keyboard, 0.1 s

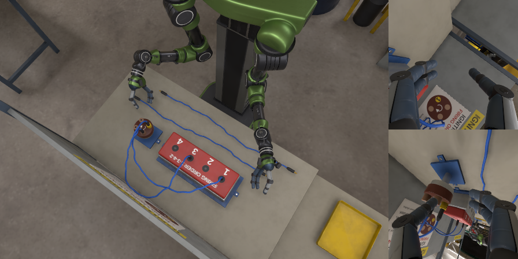R -349 1346 607, 16 71 -69, 72 39 57, 59, tips 0 -39 145, 12 38 146, -12 38 146. L 217 1302 159, -24 32 -92, 38 -84 -39, 60, tips 0 39 146, 12 -38 146, -12 -38 146. Base. Camera 2313, -6 95 32, 100 6 0

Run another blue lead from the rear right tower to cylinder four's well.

R> a1 f5 w5 i3 q1 j2 L> d6 f8 w2 i2 e2 l3
